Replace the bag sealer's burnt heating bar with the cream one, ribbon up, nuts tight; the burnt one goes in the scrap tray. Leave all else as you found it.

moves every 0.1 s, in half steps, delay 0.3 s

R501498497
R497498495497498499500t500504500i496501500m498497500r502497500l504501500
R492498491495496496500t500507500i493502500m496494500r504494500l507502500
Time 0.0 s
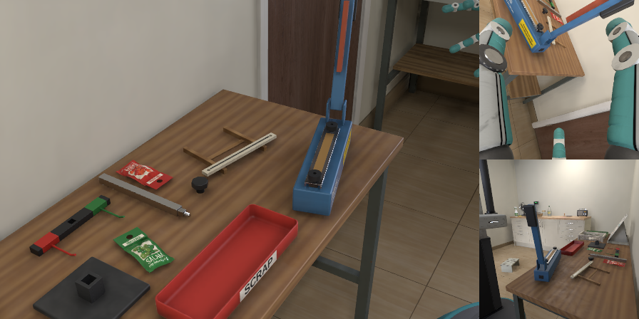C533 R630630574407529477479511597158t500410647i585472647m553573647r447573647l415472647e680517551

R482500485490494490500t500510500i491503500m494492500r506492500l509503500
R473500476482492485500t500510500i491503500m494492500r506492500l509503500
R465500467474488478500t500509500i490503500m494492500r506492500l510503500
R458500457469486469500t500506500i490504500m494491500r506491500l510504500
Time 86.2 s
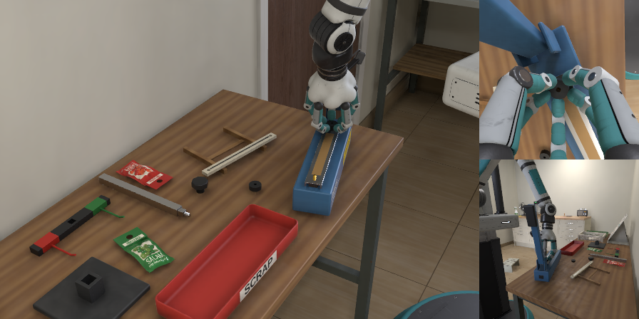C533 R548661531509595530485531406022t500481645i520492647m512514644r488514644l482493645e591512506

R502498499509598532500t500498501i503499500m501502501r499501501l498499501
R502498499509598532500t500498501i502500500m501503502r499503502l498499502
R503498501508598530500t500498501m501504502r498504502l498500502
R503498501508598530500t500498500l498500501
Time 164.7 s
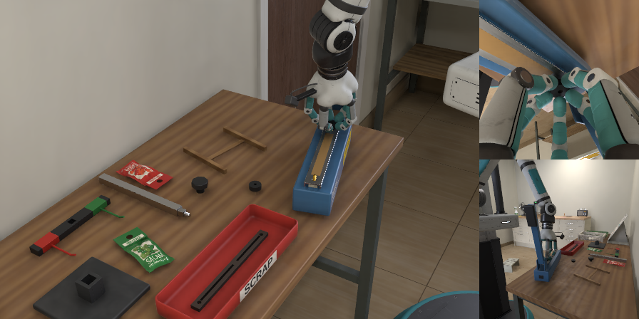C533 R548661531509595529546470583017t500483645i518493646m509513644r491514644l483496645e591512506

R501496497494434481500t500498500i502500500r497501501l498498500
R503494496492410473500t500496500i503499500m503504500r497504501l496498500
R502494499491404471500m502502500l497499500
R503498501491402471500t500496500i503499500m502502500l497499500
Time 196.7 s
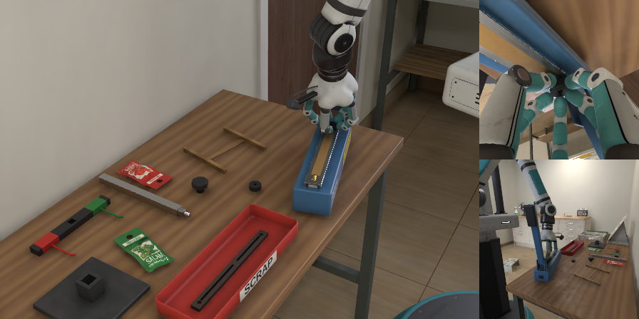C533 R548661531509595530532469589020t500480645i521497645m511513644r492514643l481499644e590512506

R503498501491400468500t500498501i501498501m502504502r497503502l498497502
R503500501491400468500t500497501i502497501m502505502r496504503l497496502
R502498499490400469500t500497501i502497501r496504503l497496502
R502498499490398469500t500498501m501503501l498497501
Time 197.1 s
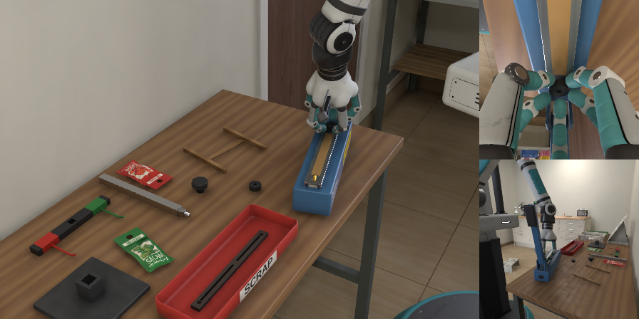C533 R548661531509595529466475591025t500478645i523496645m513515644r490516643l479497644e591512506

R503498501492398470500m501502501r498502501
R503498501492400470500
R502498499491400468500i500499500
R502498499491400468500
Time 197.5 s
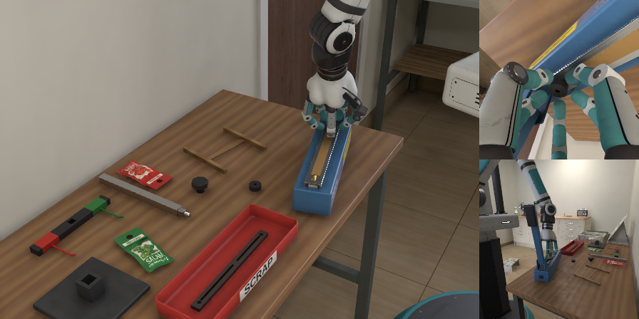C533 R547661531509595529409496542034t500475646i524493646m515520646r486520646l476493646e591512506

R503500501491398468500l499500500
R503498501491398468500
R503500501490400469500
R504502503489404472500
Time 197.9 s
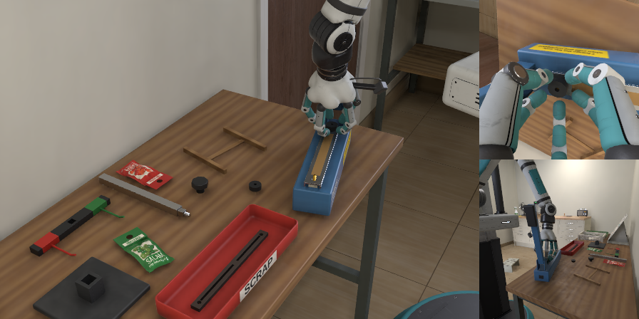C533 R547661531509595530411521459036t500474647i524492646m515521646r485521646l476492646e591512506

R505506504490410474500t500501500l501500500
R505506504493438483500t500504500i497501500m498497500r502497500l504501500
R504506503t500505500i496501500r504495500
R504504500499496498500t500505500m498497501r502499501l504501500
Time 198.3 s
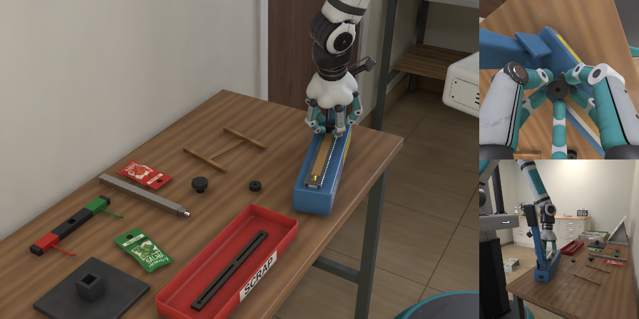C533 R548662531508595529461530413036t500474647i524492646m515521646r485521646l475492646e591512507

Rt500505500i496501500m498498501r502499501l505501500
Rt500501500i496501500m498498501r499503501
Rt500500499i496502500m498498500l504501500
Rt500504498i497501498m498498499r502499499l503501498
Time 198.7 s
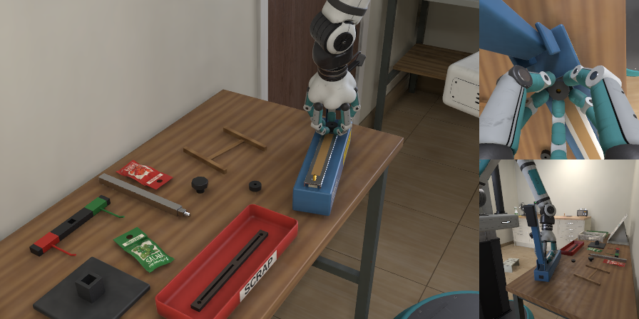C533 R548662531508596527489528405025t500479647i521493646m512516646r488515645l479493646e590512507

R503502501501502502500t500511495i489504493m494492494r508491495l512504493
R503502501504534511500t500517492i481506488m489485489r513484490l520507488
R503502501507576521500t500518490i478507486m487483486r513483487l522507485
R503500501508598527500m486484487l521505487
R504500500508604530500t500516491i480511486m484486487r509482488l521501487
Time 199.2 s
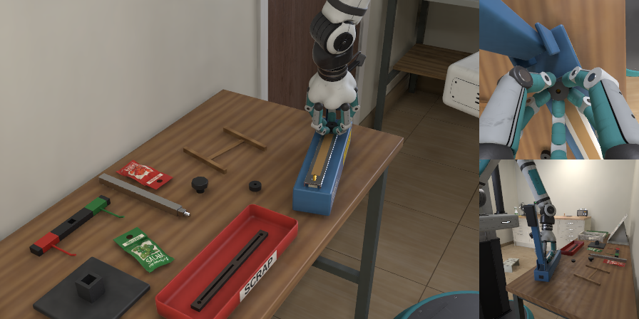C533 R548662531508596527488528405023t500479647i519494647m511515646r488515645l482494647e590512507

R504500500509606532500i481513487m481488488r505481489l522496488
R503500498509606532500i483515488m479490488r503479489l522492488
R503500498509604532500m478491488l523491488
R502500499509606532500i485516489m477492488r502478488l524489488
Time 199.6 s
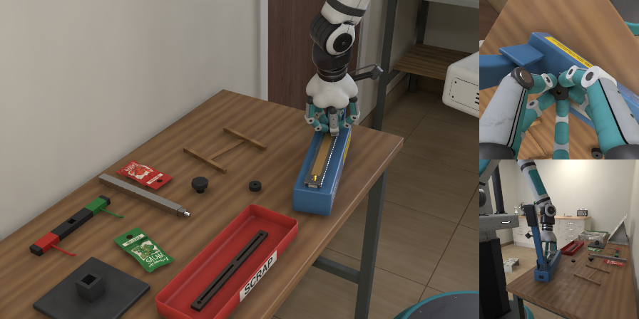C533 R548663532508596528437527427020t500482646i516490645m515510644r494516644l483501645e590512507

R503500501508588526500t500516491i488517491m477495490r501477488l526484487
R504498503503548514500i491520491m477498490r500475487l527480487
Ri492521491m476499490
Rt500516491i493522491m474500490r498473487
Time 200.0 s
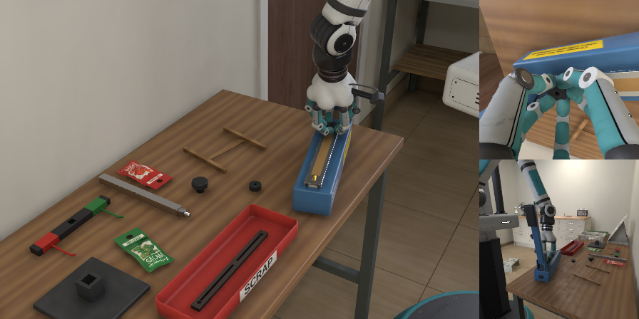C533 R548663531508596528400508503018t500482646i512489643m514506643r495517644l481505644e590513507

hold
Rt500509495i493508495m486497494r502485492l514496494
R502502503t500501499i499500499m499499499r501498499l502499499
R502502503501504502500t500499500i500499500m501500500r500500499l499500500
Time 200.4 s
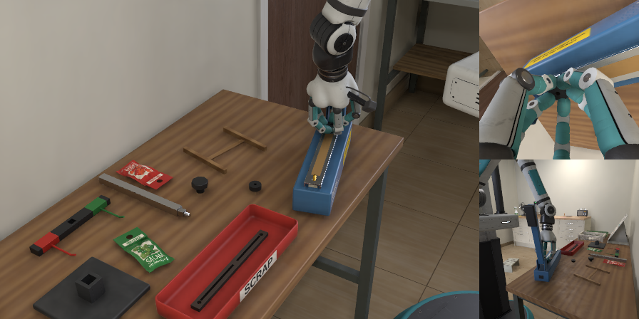C533 R548662531508596528402502522019t500483646i512490644m515507643r495518645l483501643e590512507

R501498502t500499500m500501500r499500500
R500496500503504501500t500499500i501500500r498500500l498499501
R500494500m499502500r498500500l498499501
R501488497t500496500i505500500m501505500r496503500l495498501
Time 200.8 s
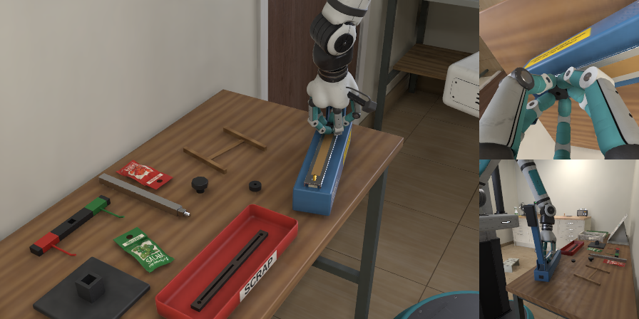C533 R548662531508595529402502522022t500482646i513489644m517507644r496519645l484501643e590512507

R502476495t500494499i509501501m502509501r493503500l494495501
R500466488t500494500i509502502m499511502r493501501l495494502
R496456481i506502502m498509502r494500501l497494502
R494456478499498498500t500499501i503502502l498496502
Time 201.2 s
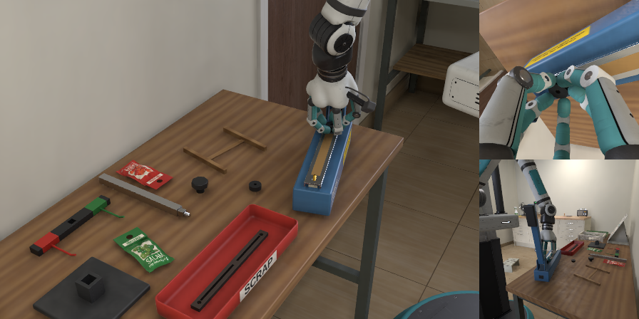C533 R548661531509595530403502523025t500480646i515489644m517509644r494520645l481500644e591512506

R492464477497494499500i502501501m499503501r498500501
R484476475495484498500
R467488470492466493500
R451496466488448491500
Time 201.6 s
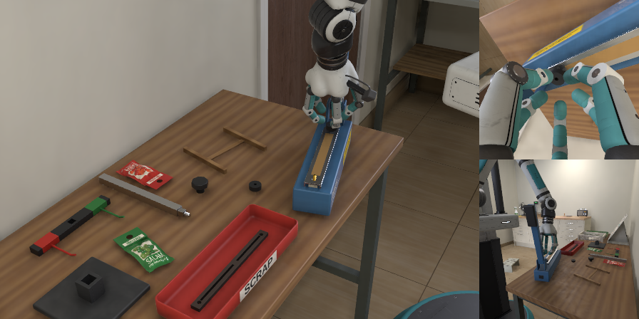C533 R546653528509595530403502523035t500474646i523491646m516519646r486521646l476493646e596507504

R439504461482432489500
R434508459481424490500
R431512459482422489500
R431516459483420491500
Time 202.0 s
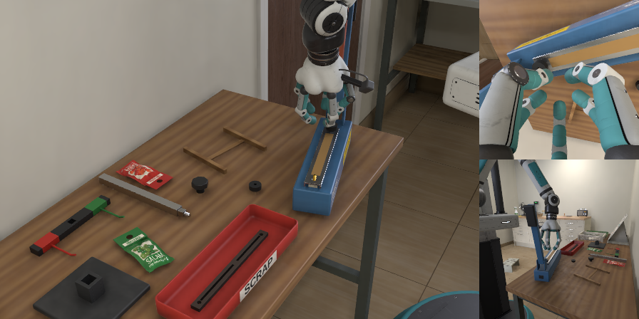C533 R541650522507596527400506504036t500474647i524491646m515521646r485522647l476493646e596507502

R431522459483418494500
R429528460482418496500
R433538462483420498500
R439548465486428499500
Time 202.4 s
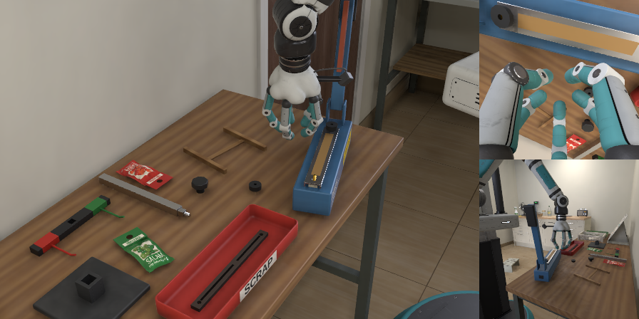C533 R523653511503599515419511443036t500474647i525491646m515521646r485522647l476492646e588513501

R458556473488448500500
R478558485494470501500
R493546495497486502500
R499530498
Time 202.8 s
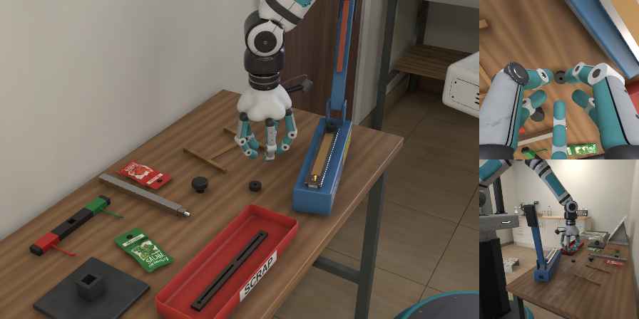C533 R508662503500600503465503407036t500474647i525491646m515521646r485521647l476492646e578524500

R503514501
R503504501
hold
hold
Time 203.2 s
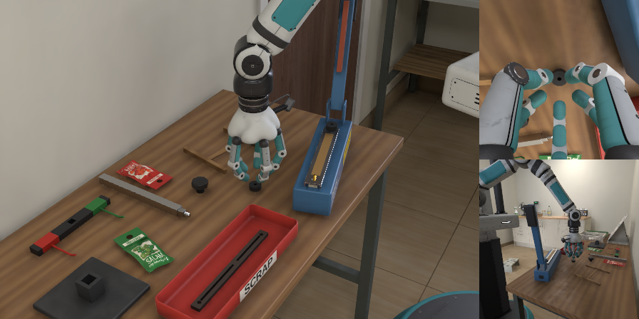C533 R505672501500600500479500402036t500474647i525491646m515521646r485521647l476492646e572532500

R503508498
R503518498
R502524499
R501522502t500502500i499501500m499499500r501498500l501500500
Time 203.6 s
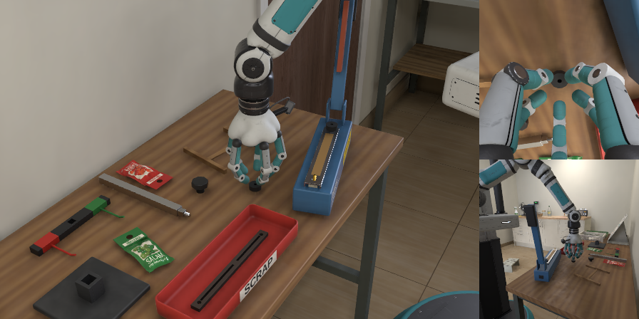C533 R505673501500600500478500402036t500474647i525491646m515521646r485521647l476492646e572533500

R503520501t500505500i496502500m497497500r503495500l504501500
R504514500t500505500m497496500
R503506498t500505500i495502500m497496500r503495500l505501500
Rt500504500i495502500m497496500l505501500
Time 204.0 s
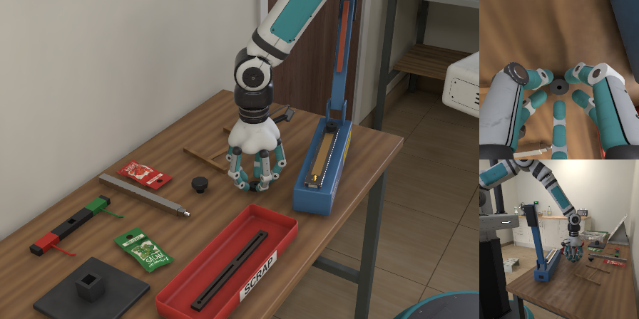C533 R505677500500600500478500402036t500474647i525491646m515521646r485521647l476492646e570536500

R503498501t500503499i496501498m498497498r503496498l504501498
Rt500506497i493502496m495493496r505493495l507503496
Rt500509495i490503494m493490494r508489493l510504494
R502498499r507491494
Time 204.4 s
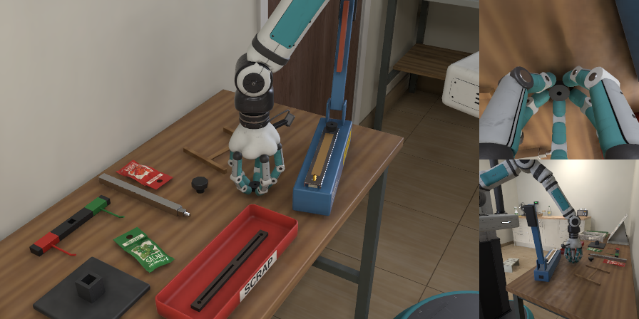C533 R505680500500600500478500402025t500480647i520494647m512517647r488516647l481494647e569538500

hold
Rr506491495
R503496501l508503496
R503486501
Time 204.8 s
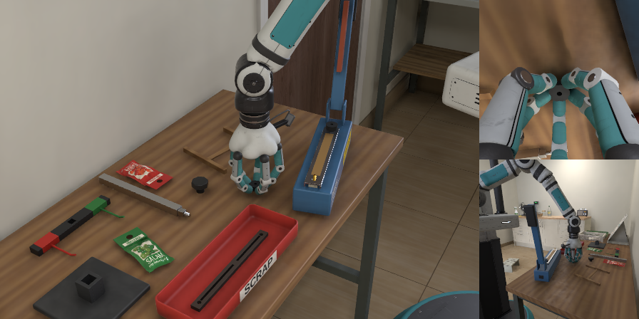C533 R505680501500600500478500402022t500481646i518494645m511516646r490515646l483494645e569538500

R503476501
R502464499
R502452499500498500500
R505434497500494500500
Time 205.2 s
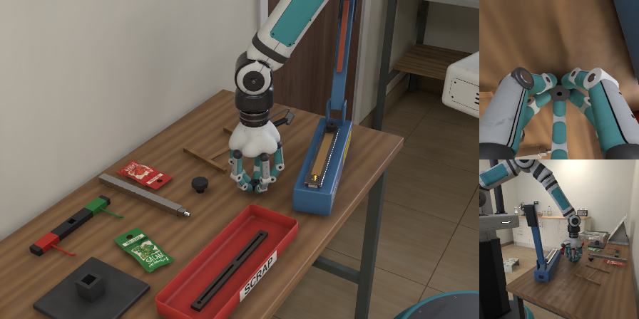C533 R505679501500600500478500402022t500481646i518494645m511516646r490515646l483494645e569537500

R511420496500488500500
R524420489500470500500
R533428481500452500500
R544446476502434499500
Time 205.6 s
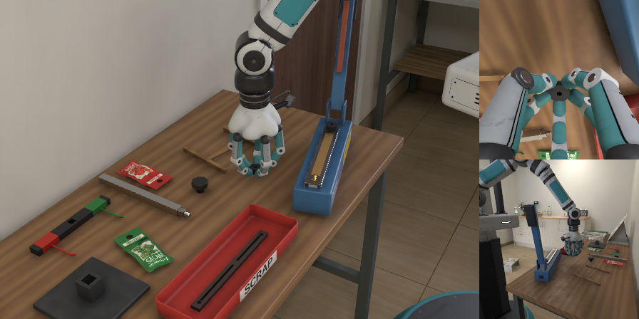C533 R505669500500600500480500402022t500481646i518494645m511516646r490515646l483494645e573530500

R552464471502422499500
R560478468499410498500
R564486466499404498500
R564492466500404500500
